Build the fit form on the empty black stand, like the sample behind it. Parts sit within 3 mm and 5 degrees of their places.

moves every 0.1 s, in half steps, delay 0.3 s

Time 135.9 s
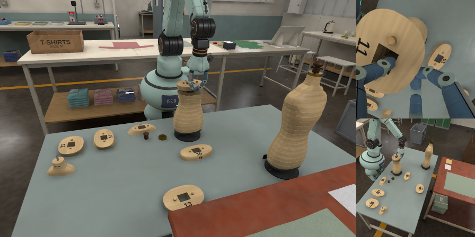C530 R518591477495599511532512406020t500458646i505503645m495503645e498474533

R500508500502500501500
R500508500
R501508498
R500508500
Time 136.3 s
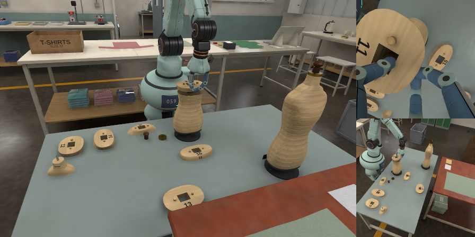C530 R518593477494599513532514406020t500458646i505503645m495503645e499474531

R500508500
R500510500
R500510500
R501508498
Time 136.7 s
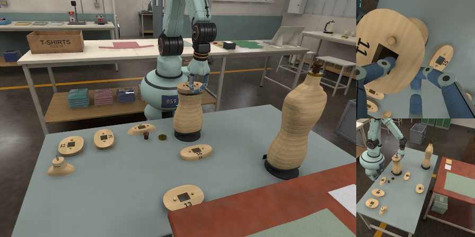C530 R518595477494599513532515406020t500458646i505503645m495503645e500475530

R501506498
hold
hold
Rt500499500i492495494m508495495
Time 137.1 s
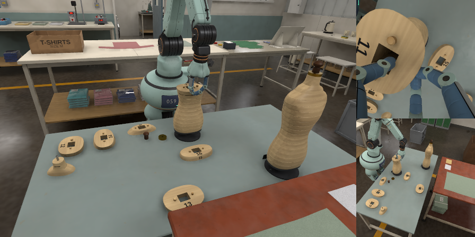C530 R518597477494599513532515406020t500458646i505503645m495503645e500476528

Rt500484499i506503500m494503500
Rt500482499
Rt500483498i505504500m494504500
Rt500500501i507505501m492505501
Rt500508501i508505502m492505502
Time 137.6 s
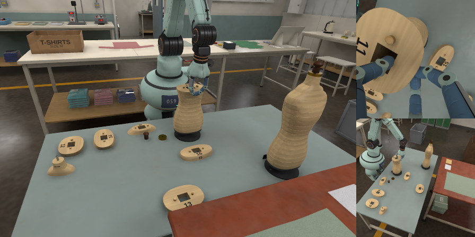C530 R518597477494599513532515406023t500455647i506503645m494503645e500476528

Rt500510501
Rt500506500
hold
hold
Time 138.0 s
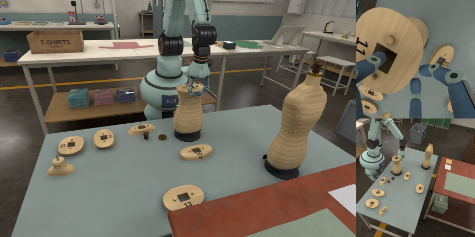C530 R518597477494599513532515406044t500443646i514508646m485508646e500476528

hold
R500488500
R498476499
R491466495500498500500
R479464488500494500500
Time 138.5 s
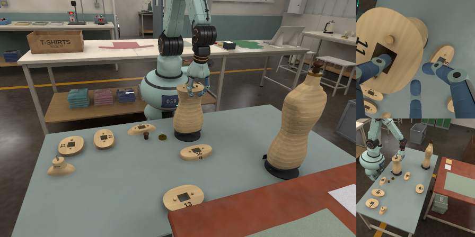C530 R518597477494599513532515406046t500449646i518510647m482510647e500476528

R456472476500490500500
R432484465500484500500
R414500457498478499500
R407512457498474499500
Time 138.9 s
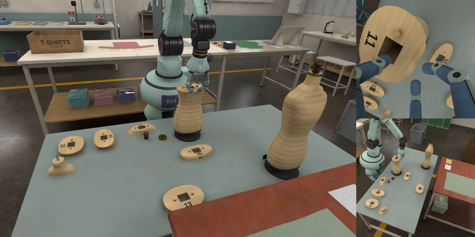C530 R516591476494599513534515407046t500449646i518510647m482510647e498474531

R403520457497472501500
R401524460497468501500
R399530462497464501500
R401534467497464501500
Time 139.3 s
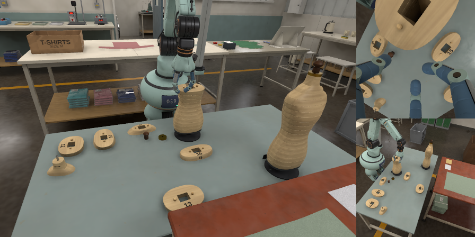C530 R499590467493599512548514413046t500449646i518510647m482510647e495475528

R402536470497462501500
R401538475497460498500
R402542477497460498500
R401546483497458501500
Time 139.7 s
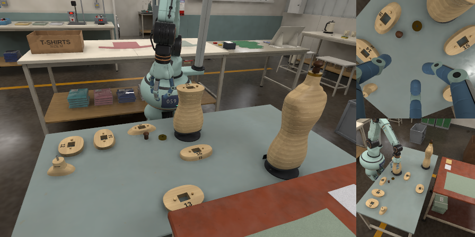C530 R477596459492599509568512428046t500449646i518510647m482510647e490478520

R403546487497458501500
R401548491498458499500
R403552496498458499500
R403554499498460499500
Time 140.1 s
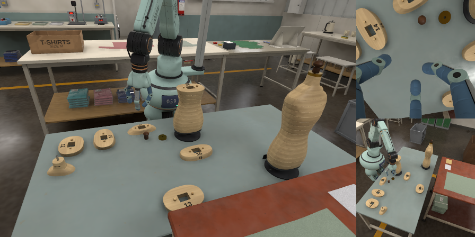C530 R456605455492600505587510451046t500449646i518510647m482510647e482483512

R407554501500462500500
R406556503500462500500
R405558507500464500500
R408558511500466500500
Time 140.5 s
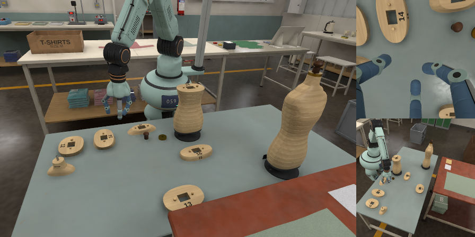C530 R437614453493600502597508477046t500449646i518510647m482510647e470490505

R410560512500468500500
R414560512498470499500
R418558512500474500500
R427552513499480502500
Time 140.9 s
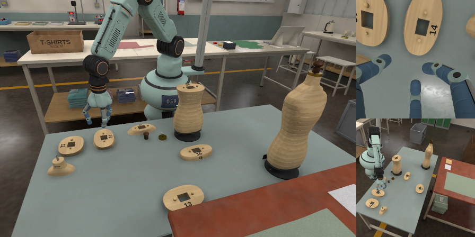C530 R414628455494600501600506507046t500449646i518510647m482510647e456501499

R444546513499484502500
R457540510500490500500
R474528505500494500500
R486518504499496502500
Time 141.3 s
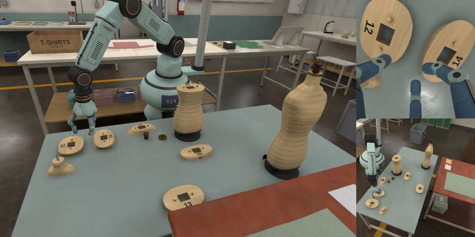C530 R397640458495600500596505526046t500449646i518510647m482510647e442512497

hold
R500502500
hold
hold
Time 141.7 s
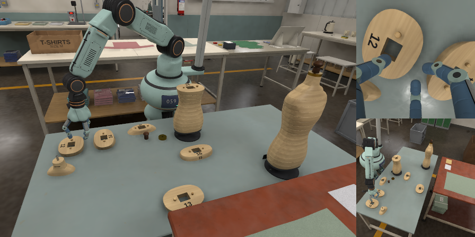C530 R391647459496600500595504532046t500449646i518510647m482510647e437519496

R498518499
R498534499
R500542500
R500540500
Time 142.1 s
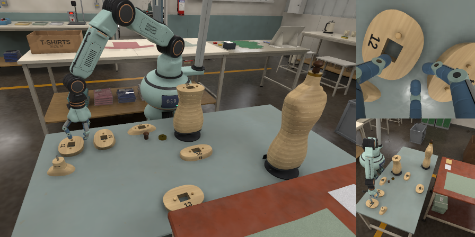C530 R390648459495600499595505532046t500449646i518510647m482510647e437519496

R500532500
R501522498
R500512500
hold
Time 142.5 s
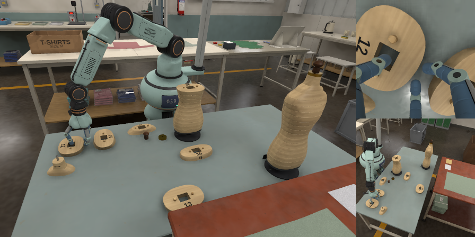C530 R390655459495600499595505532046t500449646i518510647m482510647e435525494

R500500500
hold
Rt500505500i495497500m504497500
hold
Rt500505500i495497499m505497500
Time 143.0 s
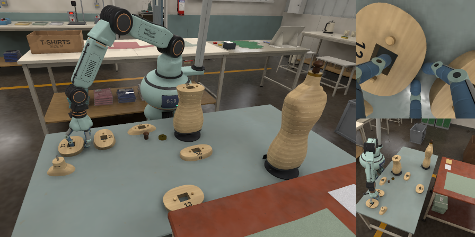C530 R390658459495600499595505532046t500449646i518510647m482510647e434527494

Rt500505500i494497499m505498500
Rt500505500i495497500m505498500
Rt500499500m505497500
Rt500501500i499499499m501499499
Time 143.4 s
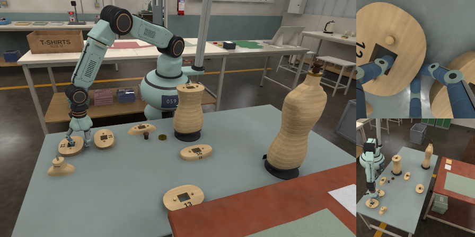C530 R390658459495600499595505532035t500454646i513508647m486508647e434527493

Rt500510498i490494493m509494494
Rt500520496i482489487m517489488
Rt500526493i478485482m522486482
Ri481485485m520486484
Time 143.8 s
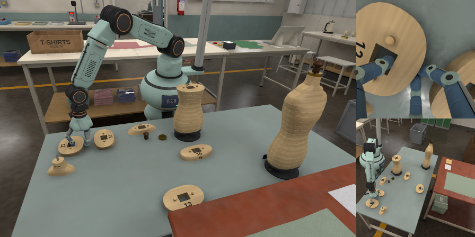C530 R390658459495600499595505532029t500455647i509506647m490506647e434527494

hold
Rm519485485
hold
Ri483484485
R500498500
R502488501500502500500
R506476501m518485485
R520458502500506500500
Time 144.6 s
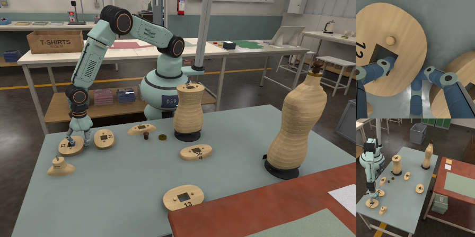C530 R390658459495600499595505532022t500457646i505505644m494505644e434527493

R538440506500512500500i484484486m517484486
R553426508500516500500
R564420510500520500500
R571418509500526500500
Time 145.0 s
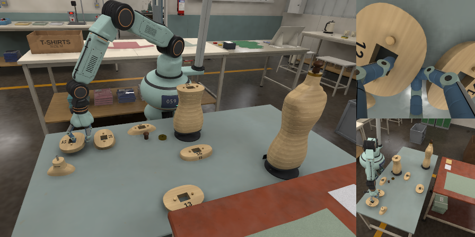C530 R393652460495600499596505528022t500457646i505505644m494505644e436522494

R573418510501528498500
R573422510501530498500i485483487m516484486
R575422511501532498500
R579424512500534500500
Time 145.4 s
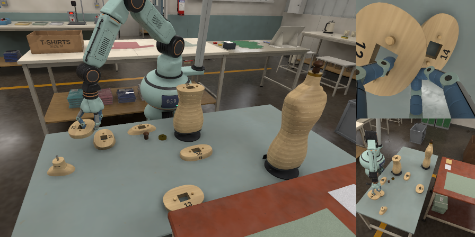C530 R407635462495600500599505512022t500457646i505505644m494505645e448506499

R579426512500536500500
R582428511501538498500
R582430511501538498500
R586432511501538498500i486483487m515484487
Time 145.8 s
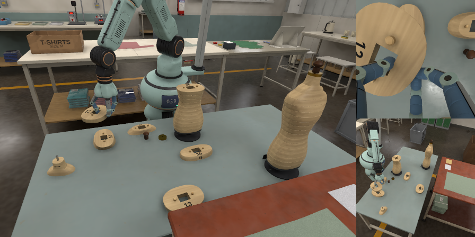C530 R424618464494600500599506487022t500457646i505504644m494504645e462491507

R588436512501540498500
R590442513501540498500
R594444514501540498500
R594450514501538498500
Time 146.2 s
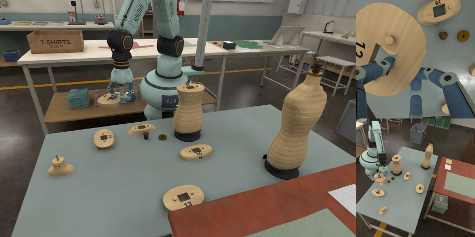C530 R442603467495600502591505460022t500457646i505504644m494504645e475481518

R599454514501538498500t500525492i487482487m514484487
R601460513501536498500
R603466514501534498500
R603472514501534498500i488483488m513484488
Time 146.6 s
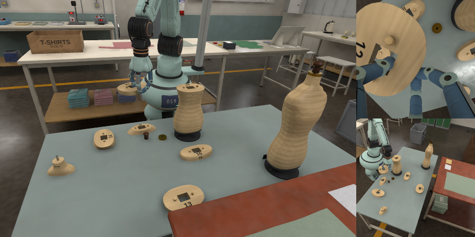C530 R462592470495600503575505434022t500457646i505504644m494504645e486474530

R607478514503532499500
R607484514503530499500
R607490514501528498500
R600498515501522498500
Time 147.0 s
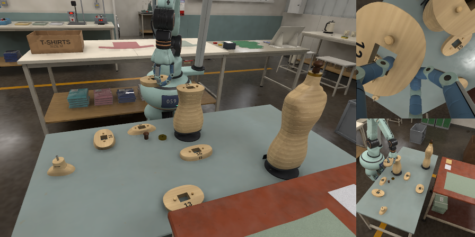C530 R484585473496600504556505417023t500456646i506503644m494503645e491471540

R590504513501518498500i489483489m512485489
R574510509502514497500
R556514507502510497500
R536514505501506498500
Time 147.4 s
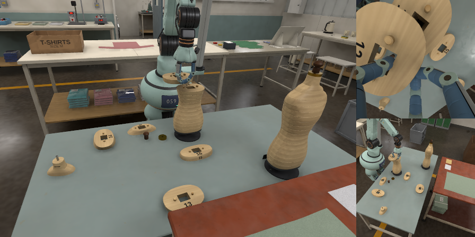C530 R506583476496600505539506408023t500456646i506503644m494503645e493471543

R520512502i490483489m511484489
hold
R503502499
hold
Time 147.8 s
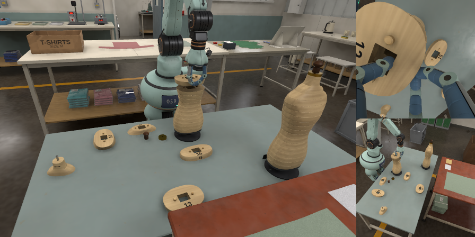C530 R516586477497600505533506406023t500456646i506503644m494503645e495471540

Ri490483490m510484490
hold
R501502498500502500500
R502506497
R502510497
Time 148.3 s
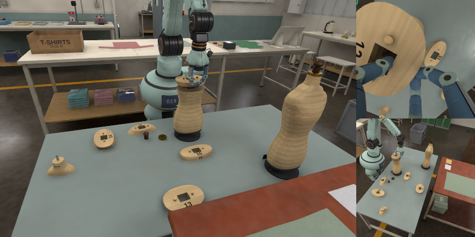C530 R518587477498600505533506406023t500456646i506503644m494503645e496472539

R501508498503500499500
R503508499
R501508498
R500508500
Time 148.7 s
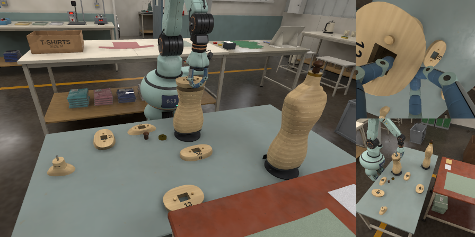C530 R518588477498600505532506406023t500455646i505503645m493503645e496472538

R499508502
R500508500
R501508498
R501508498500502500500
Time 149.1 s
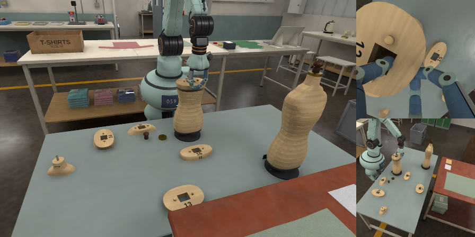C530 R518590477498600506532506406023t500455646i505503645m493503645e497472536

R501508498
hold
hold
Rt500527492i491484490m510484490
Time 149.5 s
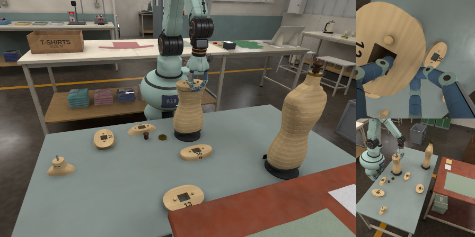C530 R518592476498600506532506405023t500455646i505503645m493503645e497473535

hold
Rt500502500i503500500m497500499
Rt500488500i506503500m494503500
Rt500484499i506503500m494503500
Rt500483498i506503499m494503499
R500502500t500499500i507504501m494504500
Rt500508501i508505502m494505502
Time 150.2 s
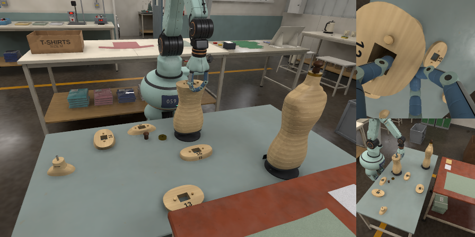C530 R518592476498600506532506405025t500454646i506504645m492504645e497473535

Rt500510501i506504502
Rt500506501
Ri501501501
hold
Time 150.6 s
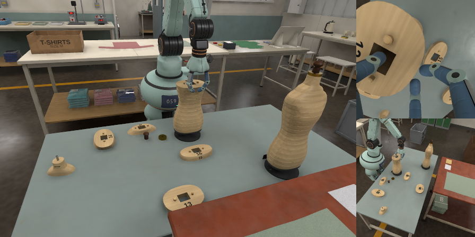C530 R518593476498600506531506405046t500443646i515508645m484508645e498473534

hold
R500488500
R499474497
R501462491500508500500
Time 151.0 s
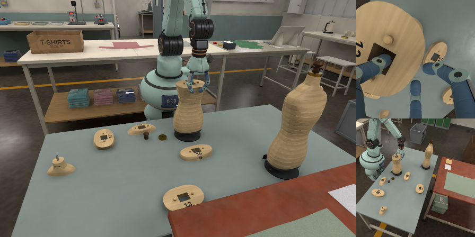C530 R518593476498600506531506405046t500449647i519511647m482511646e498473534

R502460478500518500500
R501474452498530499500
R501492427498542499500
R501512412500554500500
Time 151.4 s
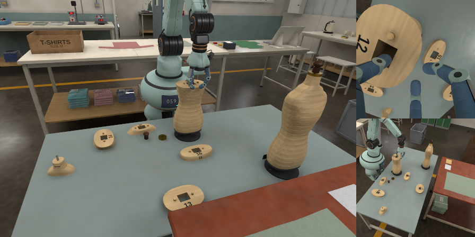C530 R518586475498600506527506404046t500449647i519511647m482511646e497472537

R498526408499566502500
R495534414497570501500
R494538420496574500500
R491540425497574501500
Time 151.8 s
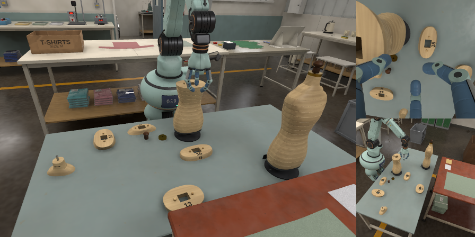C530 R518586459500600506493506400046t500449647i518511647m482511646e498476528

R491540432497572501500
R489542436497572501500
R489542440497572501500
R487544444496572502500
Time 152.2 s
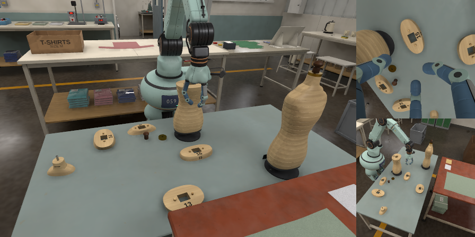C530 R517594442502600504441504419046t500449647i518511647m482511646e500484513

R485546443498572503500
R484546444499572502500
R483548446499574502500
R482550448499572502500
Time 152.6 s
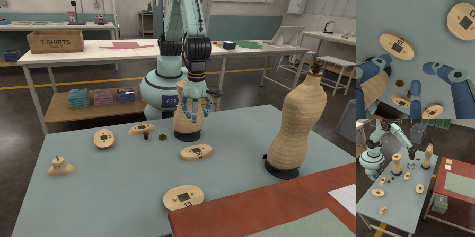C530 R514602430502600501410502456046t500449647i518511647m482511646e501492501

R482552448499572502500
R482554448499572502500
R480558447499572502500
R477564445499572502500
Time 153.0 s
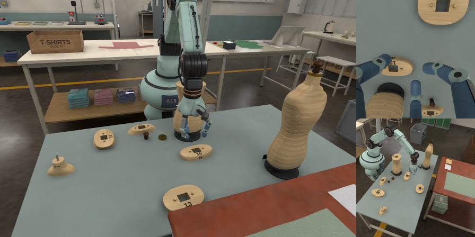C530 R510614416501600501401501516046t500449647i518511647m482511646e501503490

R476570446501572503500
R477574449501566503500
R479574453499556502500
R484566465500544500500
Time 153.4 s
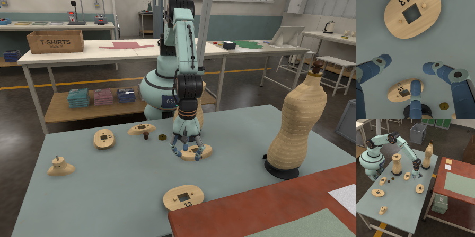C530 R505628405499600501424499565046t500449647i518511647m482511646e499518480

R488556477500532500500
R494540487497518501500
R499522495497510501500
R500510500
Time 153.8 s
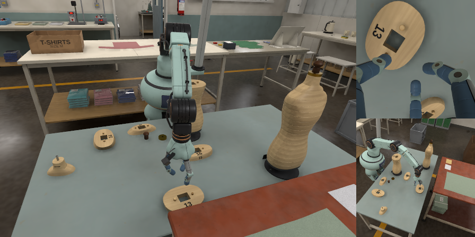C530 R501641396499600502452497588046t500449647i518511647m482511646e497538472

hold
R501500498
hold
R500500500
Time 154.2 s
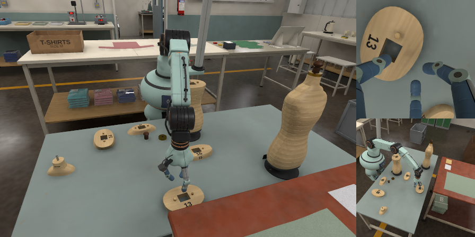C530 R501647395499600502461498592046t500449647i518511647m482511646e497544470

R500502500
R500518500
R499534502
R499542502
R500540500
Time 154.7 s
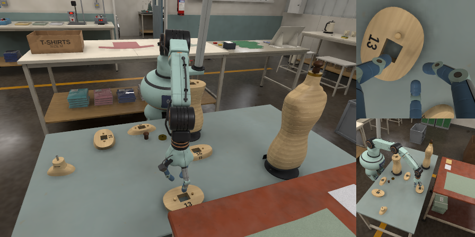C530 R501647395499600501461498592046t500449647i518511647m482511646e497544470

R500534500
R500522500500500500500
R500512500
hold
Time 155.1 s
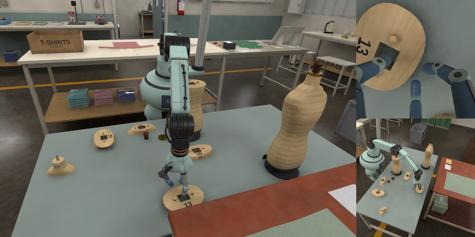C530 R500655395499600502461498592046t500449647i518511647m482511646e497550469

hold
hold
Rt500505500i496497500m503498501
hold
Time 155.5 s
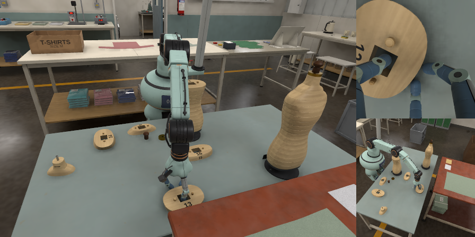C530 R500659395499600502461498592046t500449647i518511647m482511646e497553469

Rt500505500i496497500m504498500
Rt500505500i495498500m505497500
Rt500505500i495498500m505497500
Rt500501500i495498500m505497500
Ri495497500m505497500
